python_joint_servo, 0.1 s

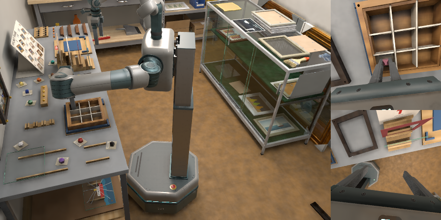R joints -22 134 23 119 124 -67 39, 482 -362 254, 0 0 -100, 0 -100 0, 128. L joints 99 33 -113 111 90 -70 -82, 551 142 29, 0 0 -100, -35 94 0, 19. Torso joints 723. Base. Camera -65 1553 1190, 3 -78 -63, -100 -5 2
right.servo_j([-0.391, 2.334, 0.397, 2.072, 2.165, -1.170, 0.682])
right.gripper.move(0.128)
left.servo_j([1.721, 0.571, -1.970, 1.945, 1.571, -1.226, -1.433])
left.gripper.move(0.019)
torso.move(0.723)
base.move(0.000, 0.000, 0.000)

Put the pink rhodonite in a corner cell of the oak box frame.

left.servo_j([1.721, 0.569, -1.969, 1.944, 1.573, -1.227, -1.433])
left.gripper.move(0.029)
